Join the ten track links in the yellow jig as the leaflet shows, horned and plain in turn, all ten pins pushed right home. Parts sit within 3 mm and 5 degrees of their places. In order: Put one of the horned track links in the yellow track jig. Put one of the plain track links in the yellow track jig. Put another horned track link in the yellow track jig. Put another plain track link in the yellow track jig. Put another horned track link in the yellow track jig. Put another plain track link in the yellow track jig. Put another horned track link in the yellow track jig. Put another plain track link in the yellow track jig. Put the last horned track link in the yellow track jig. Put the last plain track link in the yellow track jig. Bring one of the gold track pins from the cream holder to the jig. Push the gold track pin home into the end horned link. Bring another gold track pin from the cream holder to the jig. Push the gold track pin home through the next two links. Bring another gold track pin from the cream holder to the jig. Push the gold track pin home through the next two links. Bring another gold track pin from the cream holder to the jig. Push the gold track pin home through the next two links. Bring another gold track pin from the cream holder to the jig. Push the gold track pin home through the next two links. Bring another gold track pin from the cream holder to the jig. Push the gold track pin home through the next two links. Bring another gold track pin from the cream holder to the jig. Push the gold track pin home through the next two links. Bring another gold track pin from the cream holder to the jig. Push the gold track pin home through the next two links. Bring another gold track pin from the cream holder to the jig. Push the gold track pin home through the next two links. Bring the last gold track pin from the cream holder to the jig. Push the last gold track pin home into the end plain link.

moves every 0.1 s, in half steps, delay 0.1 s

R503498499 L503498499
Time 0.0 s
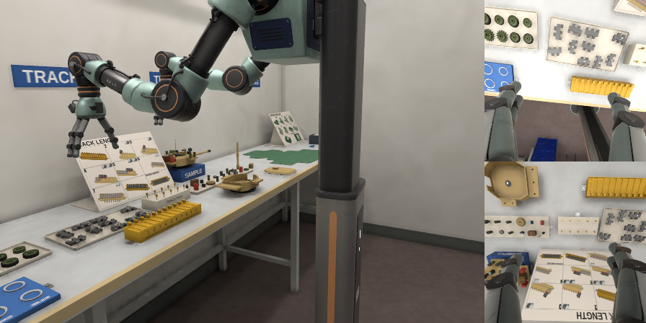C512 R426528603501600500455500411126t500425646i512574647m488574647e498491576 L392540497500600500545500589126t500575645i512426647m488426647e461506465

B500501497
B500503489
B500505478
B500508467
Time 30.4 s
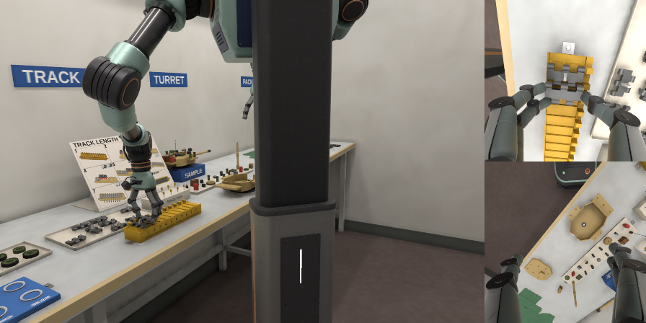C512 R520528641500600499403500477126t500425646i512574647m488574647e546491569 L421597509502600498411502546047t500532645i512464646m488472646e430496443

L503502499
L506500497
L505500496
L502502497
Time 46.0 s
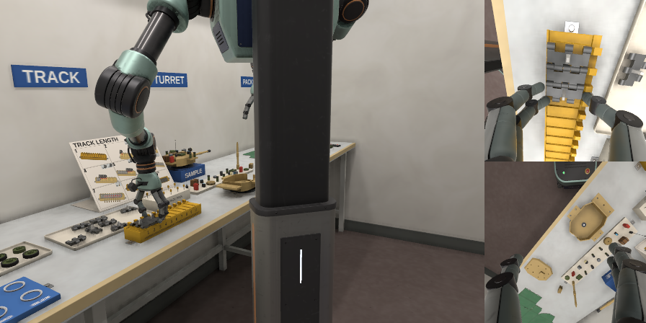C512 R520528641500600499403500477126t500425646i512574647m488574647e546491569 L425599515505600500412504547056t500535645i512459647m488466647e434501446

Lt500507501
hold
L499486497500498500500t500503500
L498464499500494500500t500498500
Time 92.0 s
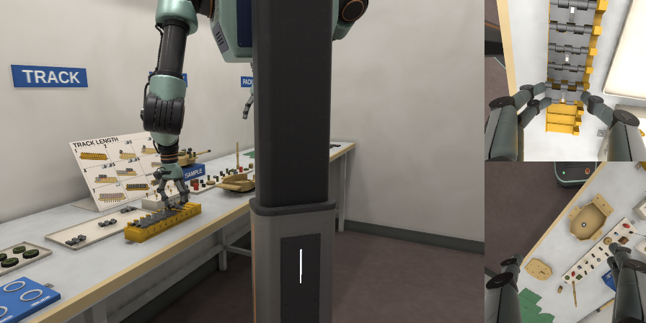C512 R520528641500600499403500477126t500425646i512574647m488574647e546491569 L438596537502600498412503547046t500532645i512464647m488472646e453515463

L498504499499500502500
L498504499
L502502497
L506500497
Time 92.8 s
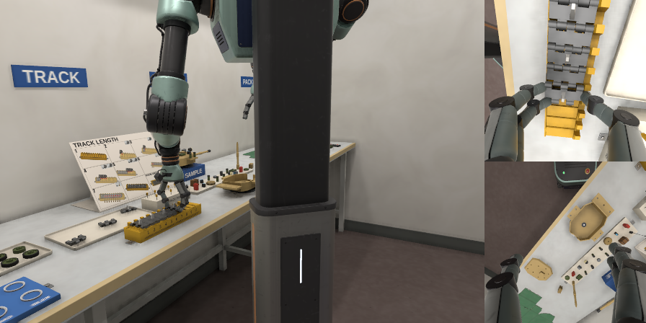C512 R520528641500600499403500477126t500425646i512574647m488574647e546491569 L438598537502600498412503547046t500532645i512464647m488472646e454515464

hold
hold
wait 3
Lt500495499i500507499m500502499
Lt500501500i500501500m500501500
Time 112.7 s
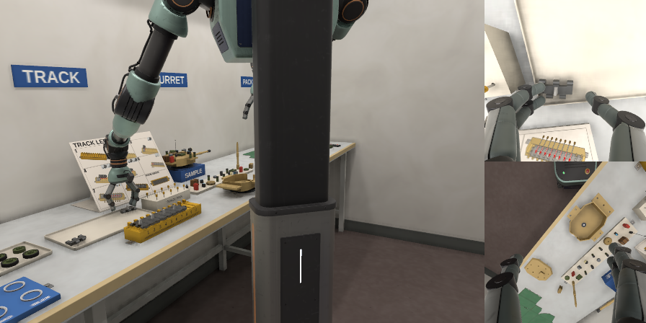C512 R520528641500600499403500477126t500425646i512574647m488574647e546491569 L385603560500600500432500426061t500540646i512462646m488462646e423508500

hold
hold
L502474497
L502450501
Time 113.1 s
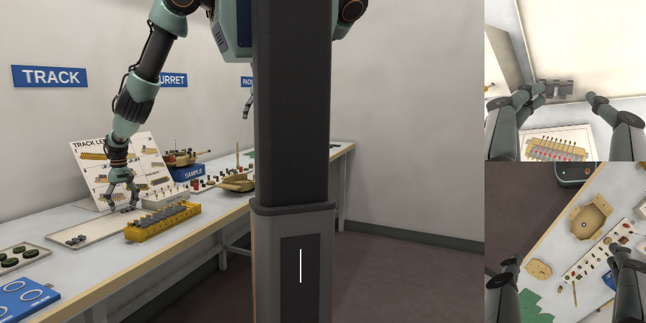C512 R520528641500600499403500477126t500425646i512574647m488574647e546491569 L385602560500600500432500426061t500540646i512462646m488462646e423508499

L497444510494500506500
L495458516491498508500
L497492517493498508500
L499524509495500504500
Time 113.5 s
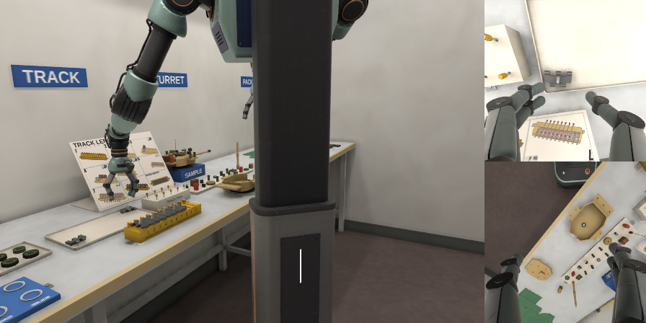C512 R520528641500600499403500477126t500425646i512574647m488574647e546491569 L384594562496600496433494426061t500540646i512462646m488462646e423508499

L503528502
L503510499
hold
hold
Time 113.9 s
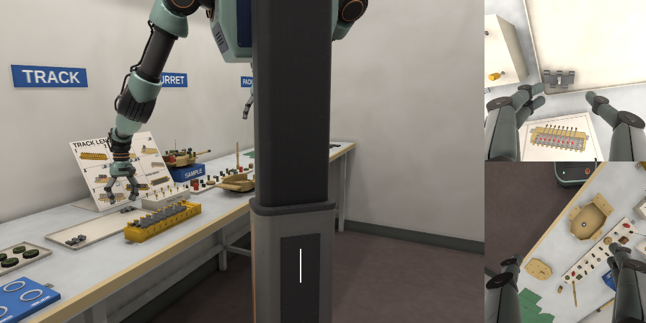C512 R520528641500600499403500477126t500425646i512574647m488574647e546491569 L384598563496600495433493426061t500540646i512462646m488462646e424508503

hold
hold
hold
hold
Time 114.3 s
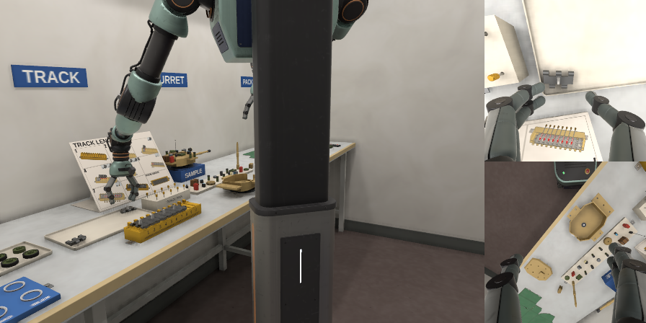C512 R520528641500600499403500477126t500425646i512574647m488574647e546491569 L384598563495600495433493426061t500540646i512462646m488462646e424508503

hold
hold
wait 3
L502510497
L502524497
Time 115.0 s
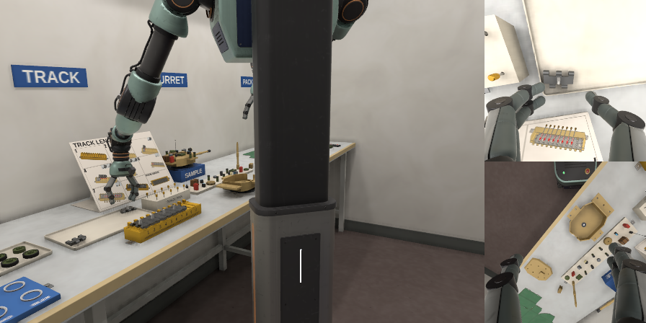C512 R520528641500600499403500477126t500425646i512574647m488574647e546491569 L384599563495600495433493426061t500540646i512462646m488462646e424508503

L503528499
L503522499
L500512496
L496502491
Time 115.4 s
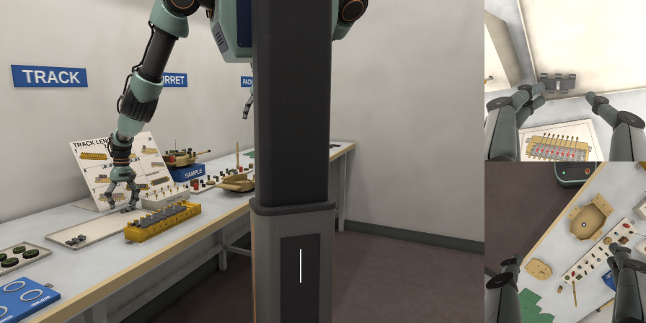C512 R520528641500600499403500477126t500425646i512574647m488574647e546491569 L384604563496600495433493426061t500540646i512462646m488462646e425508507

L492500486
L488500481
L486500480
L489500482
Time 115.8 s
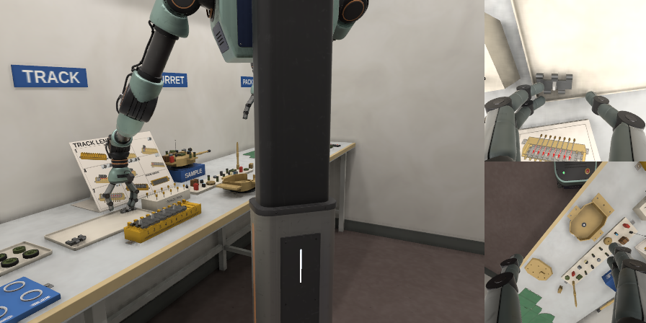C512 R520528641500600499403500477126t500425646i512574647m488574647e546491569 L381604560496600495433494426062t500540646i512460646m488462646e423507505

L495498488
L502494492500500500500i500502501
L517492498505500496500
L531492502509500492500
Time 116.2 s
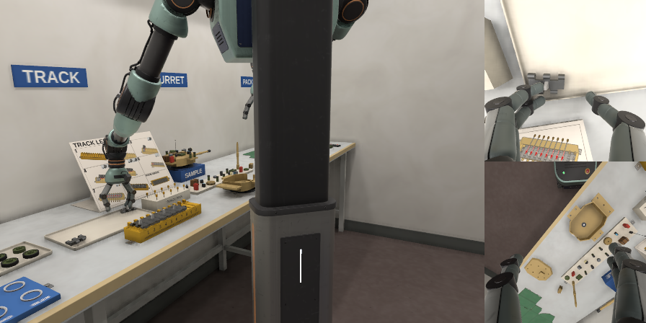C512 R520528641500600499403500477126t500425646i512574647m488574647e546491569 L382604559497600497433496426062t500540646i512461647m488462646e423508502

L527494502508500493500
hold
L504496500
Li500500499
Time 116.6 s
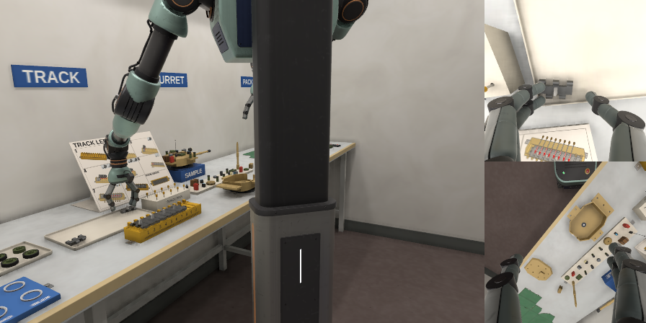C512 R520528641500600499403500477126t500425646i512574647m488574647e546491569 L385603560500600500433500426061t500540646i512462647m488462646e423508500

hold
hold
Li500499500
hold
L502492497
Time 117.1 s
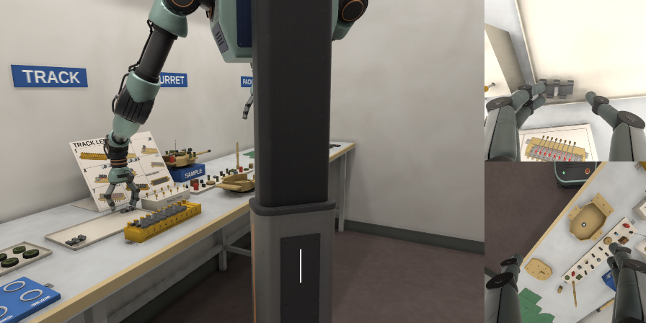C512 R520528641500600499403500477126t500425646i512574647m488574647e546491569 L385603560500600500433500426061t500540646i512462646m488462646e423508500

L501474498
L502454501
L498446511495500504500
L495456516491500508500
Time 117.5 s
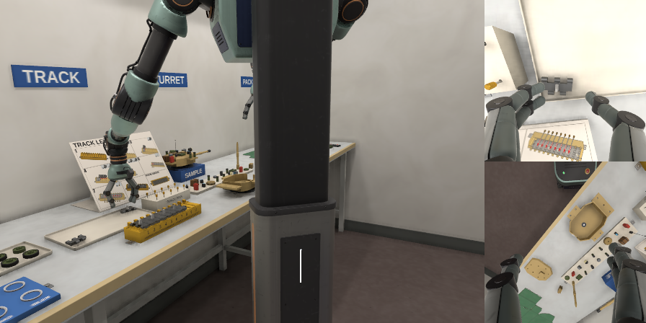C512 R520528641500600499403500477126t500425646i512574647m488574647e546491569 L385597560500600500433500426062t500540646i512461646m488462646e422508496

L497492517492500507500
L499526509495500504500
L502528501
hold
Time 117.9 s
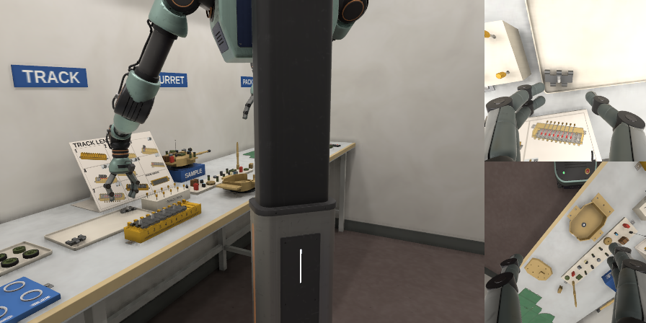C512 R520528641500600499403500477126t500425646i512574647m488574647e546491569 L384598563496600495433493426062t500540646i512461646m488461646e424508502

hold
L502496497
hold
hold
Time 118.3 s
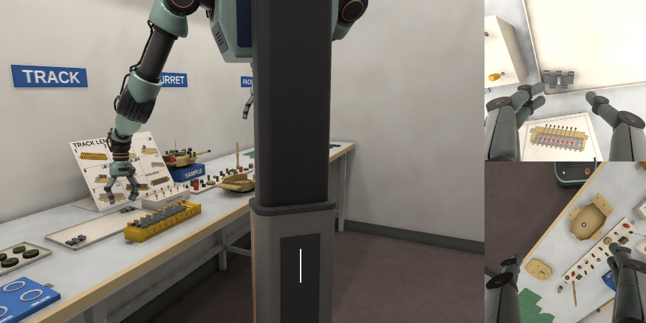C512 R520528641500600499403500477126t500425646i512574647m488574647e546491569 L384598563496600495433493426062t500540646i512461646m488461646e424508502

hold
hold
hold
hold
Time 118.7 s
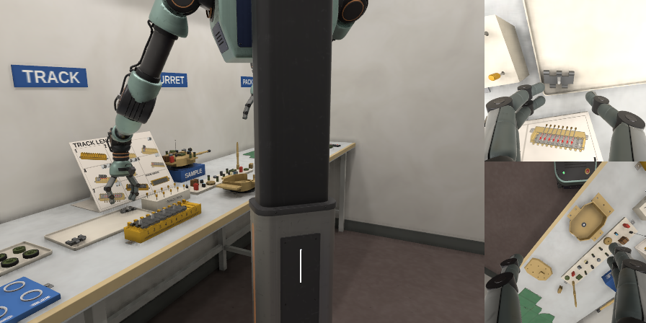C512 R520528641500600499403500477126t500425646i512574647m488574647e546491569 L384598563496600495433493426062t500540646i512461646m488461646e424508502

hold
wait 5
L502512497
L502524497
L503528499
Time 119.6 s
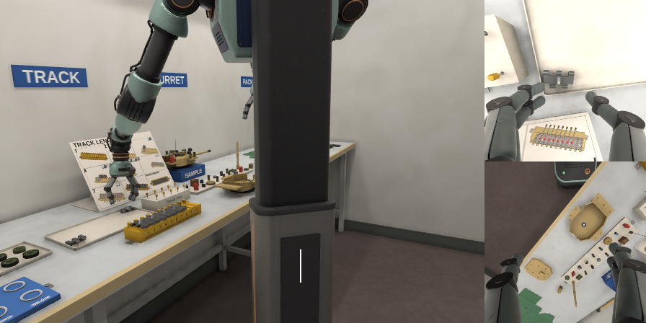C512 R520528641500600499403500477126t500425646i512574647m488574647e546491569 L384601562496600495433493426062t500540646i512461646m488461646e424508504

L502522501
L500512496
L496502491
L493500484
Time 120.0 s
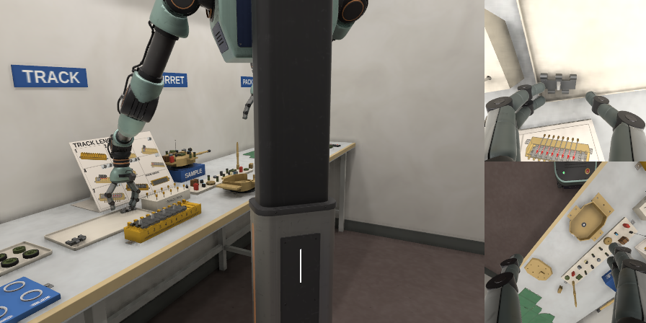C512 R520528641500600499403500477126t500425646i512574647m488574647e546491569 L383604562496600495433494426062t500540646i512460646m488461646e425508506

L488500481
L488500481
L489500482i500502501
L495498488
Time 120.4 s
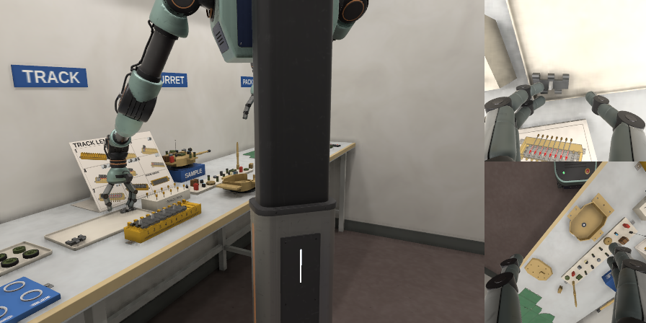C512 R520528641500600499403500477126t500425646i512574647m488574647e546491569 L381604560496600496433494426062t500540646i512460646m488461646e423507504

L501494494i500503501
L517494498505500496500
L531492502509500492500i500502500
L527494502508500493500i500500499
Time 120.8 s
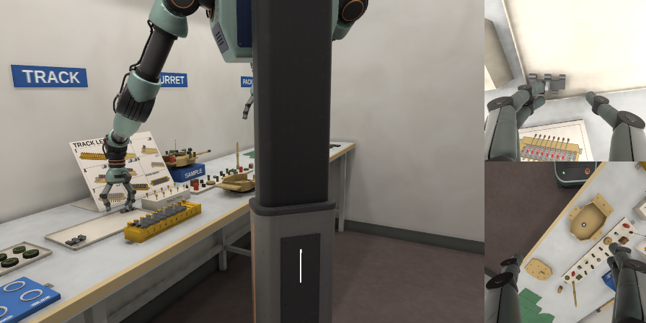C512 R520528641500600499403500477126t500425646i512574647m488574647e546491569 L383604559499600499433498426061t500540646i512462647m488461646e423508501

hold
hold
Li500499500
hold
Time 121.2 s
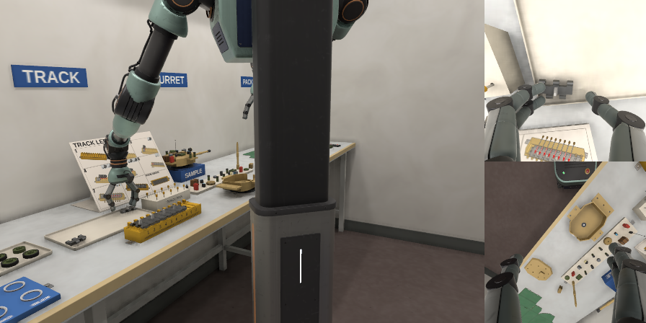C512 R520528641500600499403500477126t500425646i512574647m488574647e546491569 L385603560500600500433500426061t500540646i512462646m488461646e423508500

hold
hold
L502472497
L503448499
